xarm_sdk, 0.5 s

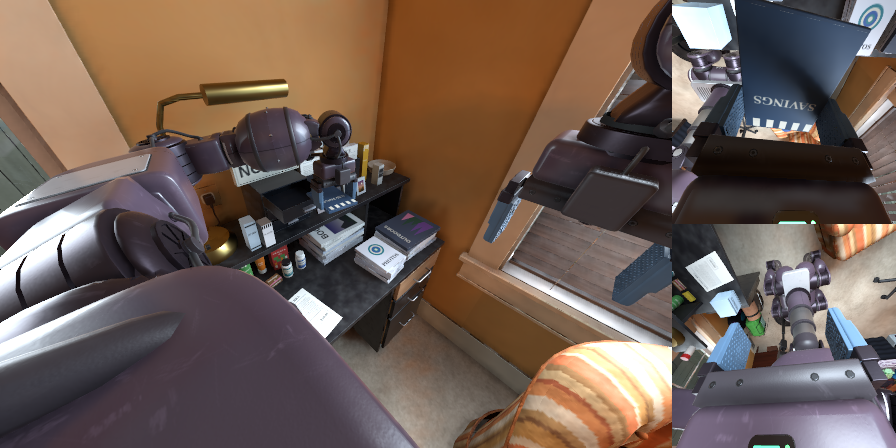R 386 43 617, 0 0 -100, 0 -100 0, 94. L 457 460 467, -1 -4 -100, 99 -15 -1, 89. Camera 114 65 773, 53 60 -60, 75 -66 0
right.set_servo_cartesian([386.2, 43.3, 616.7, -180.0, 0.1, 0.0])
right.set_gripper_position(850)
left.set_servo_cartesian([456.8, 460.3, 467.3, -179.6, 2.2, 81.6])
left.set_gripper_position(804)

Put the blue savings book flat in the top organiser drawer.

right.set_servo_cartesian([386.2, 43.5, 616.8, -180.0, 0.1, 0.0])
left.set_servo_cartesian([434.6, 571.3, 469.3, -179.7, 6.4, 89.5])
left.set_gripper_position(713)
